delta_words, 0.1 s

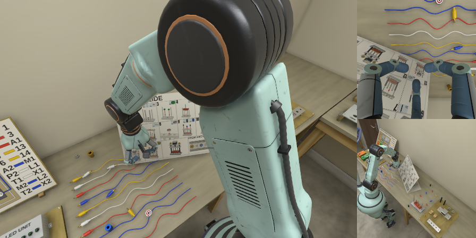R -144 566 334, 2 100 0, -100 2 -6, 36, tips 0 -26 132, 22 13 132, -23 13 132. Base. Camera 696, 0 74 67, 100 0 0

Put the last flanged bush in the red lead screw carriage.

R left 52 down 9 near 1 tipaway 0 open 1t500500500i500500500m500500500
